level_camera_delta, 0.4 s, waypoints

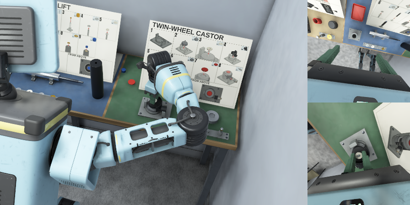R 91 1107 935, -1 100 0, 44 0 90, 20. L -551 858 1076, 0 100 0, 98 0 -19, 110. Base. Camera 1175, 6 77 64, 100 -8 0

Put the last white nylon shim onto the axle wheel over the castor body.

R500511500500500500497 L500500500
